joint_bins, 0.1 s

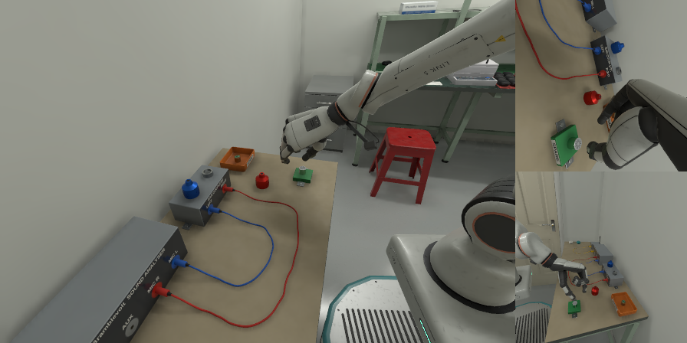R joints 53 -10 137 58 31 -140, 415 -336 86, 14 -49 -86, 97 26 0, 23, tips 21 35 177, 22 98 178, 9 61 105, -14 57 94, -31 56 84. Torso joints 391. Base. Camera 473 321 521, 9 -80 -59, -100 -6 -6

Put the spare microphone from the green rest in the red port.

130 121 133 125 128 132 44 128 128 128 128 128 128 128 128 128 128 128 128 128 128 128 128 128 128 128
